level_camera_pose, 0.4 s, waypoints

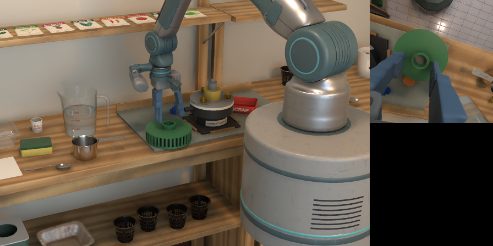R -65 776 1788, -1 100 1, -90 0 -44, 59. Base. Camera 867, 1 41 91, 100 -2 0
R484694697499600501410500456059 B500500500

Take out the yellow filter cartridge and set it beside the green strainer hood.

R495685702499600501406500465065
